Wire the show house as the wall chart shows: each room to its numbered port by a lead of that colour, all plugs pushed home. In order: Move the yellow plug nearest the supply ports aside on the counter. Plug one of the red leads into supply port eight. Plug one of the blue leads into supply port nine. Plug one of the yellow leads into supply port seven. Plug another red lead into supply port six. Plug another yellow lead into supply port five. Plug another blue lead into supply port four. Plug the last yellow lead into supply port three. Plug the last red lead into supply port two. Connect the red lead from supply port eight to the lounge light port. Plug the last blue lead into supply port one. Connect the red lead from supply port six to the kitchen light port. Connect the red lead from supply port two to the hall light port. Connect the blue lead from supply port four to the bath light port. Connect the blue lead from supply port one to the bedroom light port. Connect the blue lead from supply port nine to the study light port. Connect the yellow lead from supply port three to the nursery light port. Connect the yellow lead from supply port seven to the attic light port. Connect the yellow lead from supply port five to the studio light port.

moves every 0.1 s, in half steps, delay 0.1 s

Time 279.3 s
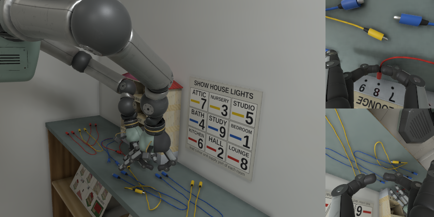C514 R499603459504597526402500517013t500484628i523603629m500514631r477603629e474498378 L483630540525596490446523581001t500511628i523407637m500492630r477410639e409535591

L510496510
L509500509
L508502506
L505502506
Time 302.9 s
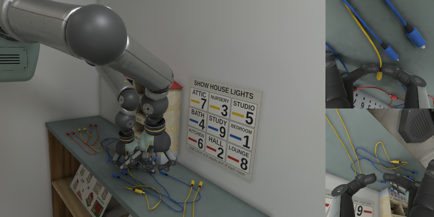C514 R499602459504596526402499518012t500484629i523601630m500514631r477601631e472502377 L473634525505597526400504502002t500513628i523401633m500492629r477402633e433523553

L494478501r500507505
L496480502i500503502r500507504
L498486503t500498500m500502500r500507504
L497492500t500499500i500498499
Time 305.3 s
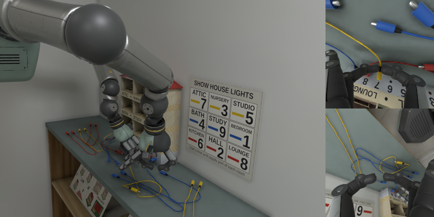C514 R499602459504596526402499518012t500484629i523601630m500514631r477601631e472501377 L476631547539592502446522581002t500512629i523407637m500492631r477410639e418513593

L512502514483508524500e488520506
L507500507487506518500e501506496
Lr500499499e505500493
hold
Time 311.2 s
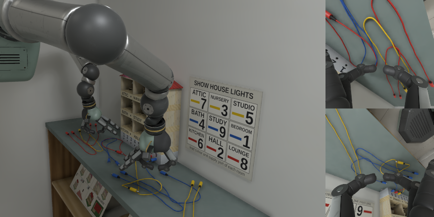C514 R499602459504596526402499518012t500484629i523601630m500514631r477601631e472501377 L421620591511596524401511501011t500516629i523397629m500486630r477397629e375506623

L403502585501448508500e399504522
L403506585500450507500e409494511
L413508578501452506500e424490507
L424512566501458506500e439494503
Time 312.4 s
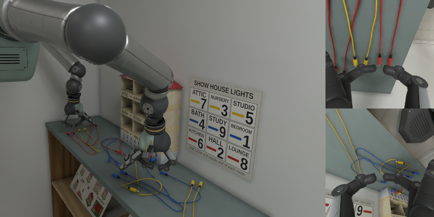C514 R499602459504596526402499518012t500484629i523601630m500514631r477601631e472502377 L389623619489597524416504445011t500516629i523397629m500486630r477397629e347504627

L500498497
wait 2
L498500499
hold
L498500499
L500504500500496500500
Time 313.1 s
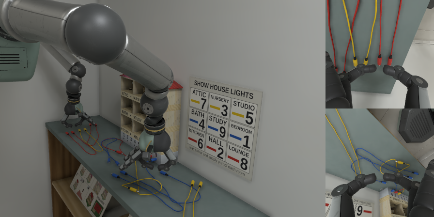C514 R499602459504596526402499518012t500484629i523601630m500514631r477601631e472501377 L389623619489597524416504445011t500516629i523397629m500486630r477397629e347504627

L499510502500490500500
L498522503499484502500
L498532506500480503500
L499538504502486501500
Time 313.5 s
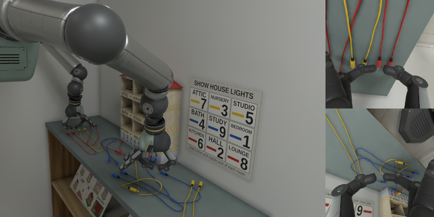C514 R499602459504596526402499518012t500484629i523601630m500514631r477601631e472501377 L389628620485596522423503436011t500516629i523397629m500486630r477397629e351507626

L499536502500492500500
L498528499
L498518499
L498508499i500499499
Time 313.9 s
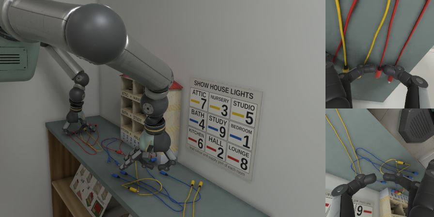C514 R499602459504596526402499518012t500484629i523601630m500514631r477601631e472501377 L389634620484596521425503433011t500515628i523397629m500486630r477397629e354511626

L497506500i500499499
Lt500501502i500499499
Li500499499
Lt500502502
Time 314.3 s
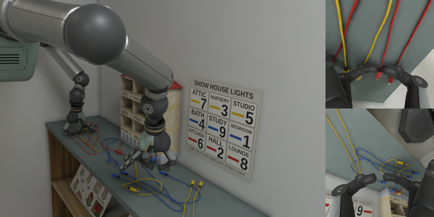C514 R499602459504596526402499518012t500484629i523601630m500514631r477601631e472502377 L390634620485596521425503433010t500515628i523396628m500486630r477397629e354511626

Lt500502502i500499499m500500501
L494504501
L493500503t500503503
Lm500499501
L494502501
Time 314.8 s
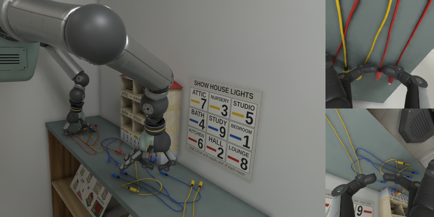C514 R499602459504596526402499518012t500484629i523601630m500514631r477601631e472502377 L389634620484596521425503433011t500515629i523396628m500486631r477397629e354511626

L494506501t500501502i500501501m500501500
Lt500497501m500504500
Lt500496501m500505500
Lt500496501m500505500
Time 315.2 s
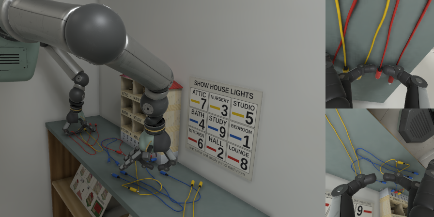C514 R499602459504596526402499518012t500484629i523601630m500514631r477601631e472501377 L389634620485596521425503433007t500514628i523396628m500488631r477397629e354511626

Lt500496500m500505500
Lt500501500m500501500
Lt500499499i500502502m500503498r500502502
Lt500498499i500505505m500505497r500506505
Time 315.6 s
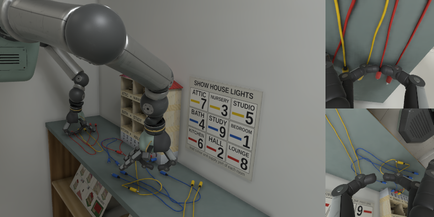C514 R499602459504596526402499518012t500484629i523601630m500514631r477601631e472502377 L389634620485596521425503434002t500512628i523396628m500491630r477397629e354511626

Li500508507
L497500500r500506505
L494496501r500506505
L494488501i500508507r500507505
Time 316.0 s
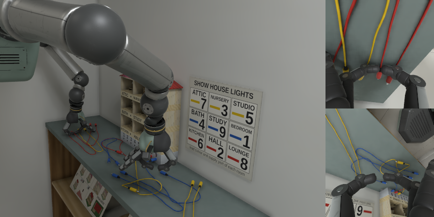C514 R499602459504596526402499518012t500484629i523601630m500514631r477601631e472502377 L389634620485596522425504434001t500511628i523399630m500492630r477404634e353511626

L496480499i500509507
L498480499
L498484499i500504503r500504502
Li500504502r500505503
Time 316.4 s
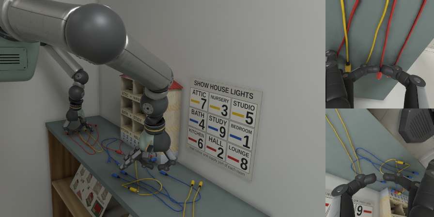C514 R499602459504596526402499518012t500484629i523601630m500514631r477601631e472501377 L389631620485596522425503434001t500511628i523408638m500492630r477410639e351509626

L498496499
Li500502501r500505502e509494501
Li500505503
hold
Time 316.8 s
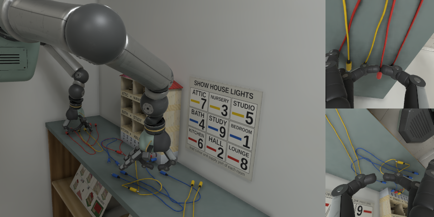C514 R499602459504596526402499518012t500484629i523601630m500514631r477601631e472502377 L389630620485596521425503434001t500511628i523411640m500492630r477417642e352508626

hold
L498492499507500505500
L500482497512500511500r500499500
L508470489520504517500r500498500
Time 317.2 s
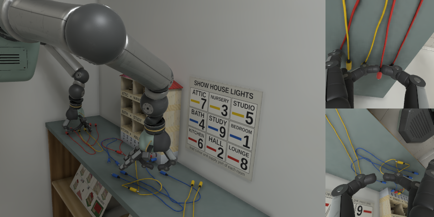C514 R499602459504596526402499518012t500484629i523601630m500514631r477601631e472502377 L389629620482595525425503434001t500511628i523416642m500492630r477418642e356508626

L519462479528510522500i500499499m500503499r500498499
L540464465527522517500r500498499
L556474449520534507500i500498498r500498499e619506467
L566486434510544500500i500498499r500497499e617496460
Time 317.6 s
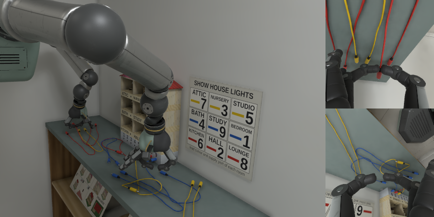C514 R499602459504597526402499518012t500484629i523601630m500514631r477601631e472502377 L395622615476587543417505444001t500511628i523415642m500492630r477415642e379511621

L574494430505550496500i500498499r500498499
L578498425501554496500e591498454
L578500425497554493500e581490455
L578498428497552493500i500499499r500499499e561498460
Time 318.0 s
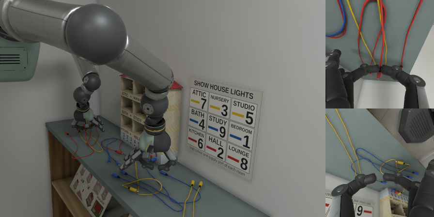C514 R499602459504596526402499518012t500484629i523601630m500514631r477601631e472502377 L413620599497586551402509480001t500511628i523413641m500492630r477413641e400510611

L579498426496554492500
L578500428496554492500
L580500429495554494500
L579498431495552494500i500499500e501510496
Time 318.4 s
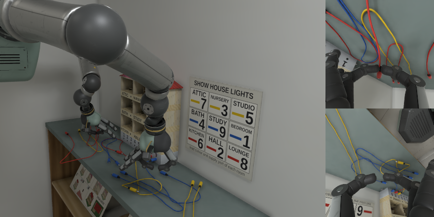C514 R499602459504596526402499518012t500484629i523601630m500514631r477601631e472501377 L432621583521586545403513521001t500511628i523412640m500492630r477412640e407511605

L581498430493554493500e488508506
L581498430492554494500e490500507
L580496432492554494500e486502510
L576500434493552495500
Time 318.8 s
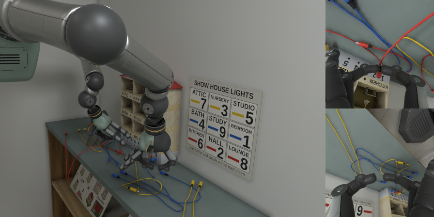C514 R499602459504596526402499518012t500484629i523601630m500514631r477601631e472501377 L451621567540587529420518557001t500511628i523411640m500492630r477412640e406512606

L572504440492548497500e505498496
L564516452492540497500e501512496
L548532468492528497500
L531536490490518503500
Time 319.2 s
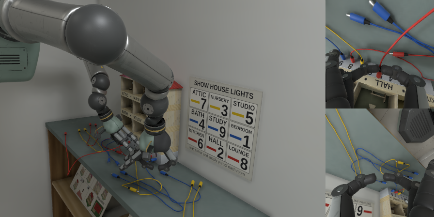C514 R499602459504596526402499518012t500484629i523601630m500514631r477601631e472502377 L466624554547587511442521579001t500511628i523411640m500492630r477412640e408515604

L523532506489510512500
L518524513484508523500
L515510513479508529500
L514502512483506524500
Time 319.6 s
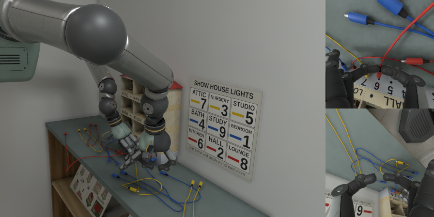C514 R499602459504596526402499518012t500484629i523601630m500514631r477601631e472502377 L472630555537593499446522581001t500511628i523411640m500492630r477412640e409515602

L507500507488504516500
L499498504493502510500
hold
L497498500
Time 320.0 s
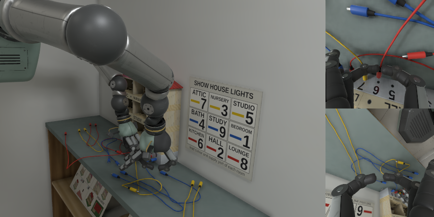C514 R499602459504596526402499518012t500484629i523601630m500514631r477601631e472502377 L473631556526596490446522581001t500511628i523411640m500492630r477412640e410514602

hold
hold
hold
hold
